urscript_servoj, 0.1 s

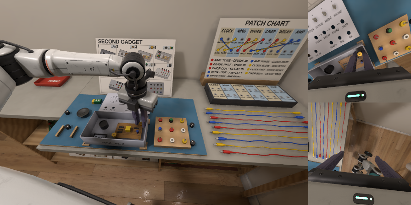R joints 163 79 -128 117 -63 115 -70, 300 -386 254, 0 0 -100, -94 -33 0, 128. L joints 94 43 -97 112 -88 86 -116, 415 167 44, 0 0 -100, -9 -100 0, 22. Torso joints 305. Base. Camera 148 25 457, 68 21 -70, 30 -95 0
servoj([2.8527, 1.3834, -2.2332, 2.0401, -1.0915, 2.0100, -1.2144]) # right
rq_move(0) # right
servoj([1.6488, 0.7519, -1.6889, 1.9597, -1.5412, 1.4936, -2.0251]) # left
rq_move(211) # left
set_torso([0.305])
set_base([0.000, 0.000, 0.0000])

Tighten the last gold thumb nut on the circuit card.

servoj([2.8536, 1.3814, -2.2323, 2.0381, -1.0899, 2.0109, -1.2147]) # right
servoj([1.6496, 0.7495, -1.6884, 1.9565, -1.5381, 1.4931, -1.5813]) # left
set_base([0.000, 0.000, -0.0001])
